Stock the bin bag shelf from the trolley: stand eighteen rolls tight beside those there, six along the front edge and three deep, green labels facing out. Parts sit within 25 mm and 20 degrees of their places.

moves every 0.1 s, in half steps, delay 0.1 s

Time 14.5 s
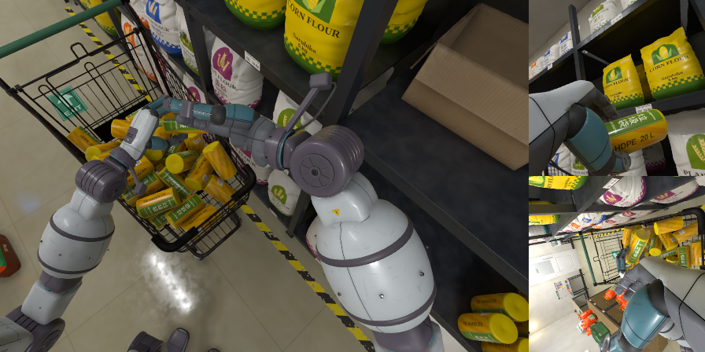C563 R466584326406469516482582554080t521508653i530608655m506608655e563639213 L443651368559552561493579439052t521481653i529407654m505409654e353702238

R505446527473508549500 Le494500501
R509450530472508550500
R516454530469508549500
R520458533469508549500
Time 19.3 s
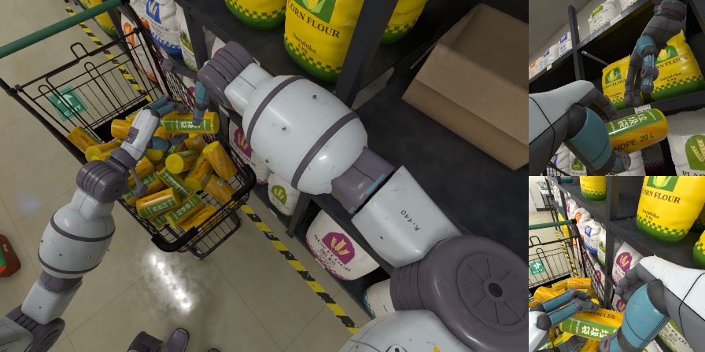C563 R460634368458591499512507599080t521508653i530608655m506608655e556584255 L443651368559552561493579439052t521481653i530407654m506409655e352702238

R491526508490490506500i500499500
R486540508490490506500 Lt504476496m500506498
R481544504491490505500
R477546500e488522514
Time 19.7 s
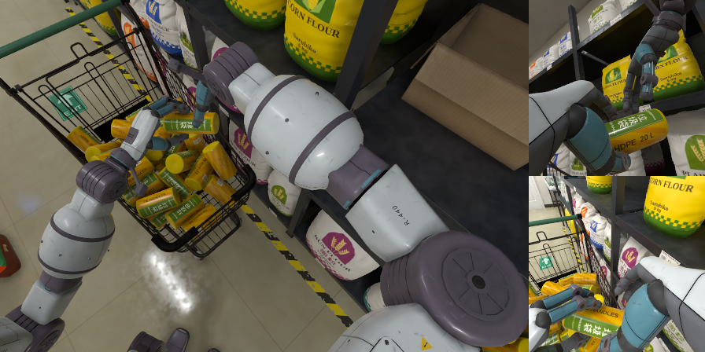C563 R458640369455589490505513599078t522509653i530607655m506607655e553589258 L443652368559552561493579439052t521481653i530407654m506409654e352702238

R476546496498498501500e492518510
R480536494e494516506
R485526495e497512502
R493514497
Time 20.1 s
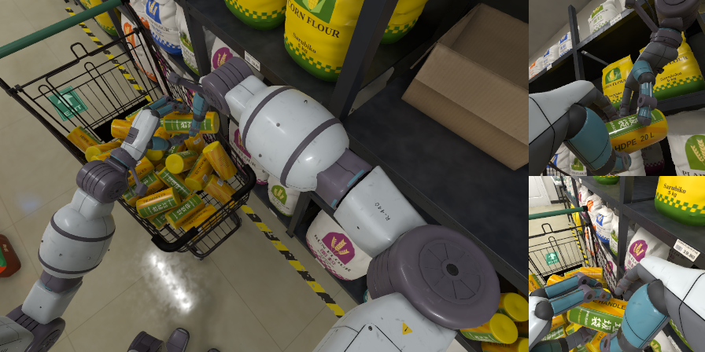C563 R454648368454588488503515599078t522509653i530607655m506607655e551592260 L443651368559552561493579439052t521481653i530407654m506409654e352702238

hold
hold
hold
Rt500504500i500498500m500496500
Rt500505500i500496500m500495500
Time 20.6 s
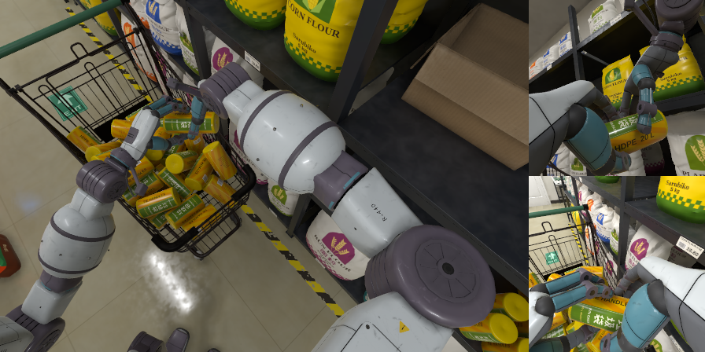C563 R453649368454588488503515599077t522509653i530607655m506607655e551593260 L443651368559552561493579439052t521481653i530407654m506409654e352702238

Rt500505500i500496500m500495500
Rt500505500i500496500m500501500
Rt500504500i500496500
Rt500504500i500495500
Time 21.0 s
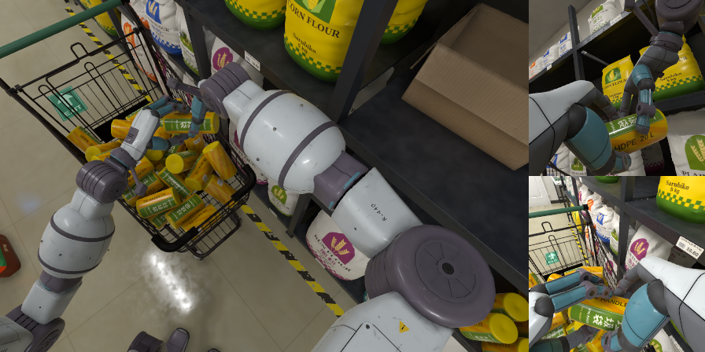C563 R453649368454588488503515599069t522515653i530603655m506605655e551593260 L443651368559552561493579439052t521481653i530407654m506409654e352702238

Rt500504500i500501500
Ri500501500
Rt500503500i500497500m500498500
Rt501512499i500489499m500495499
Rt501520497i500483498m500492499
Rt501522497i500484498m500492499
Rt501523496i500483498m500491499
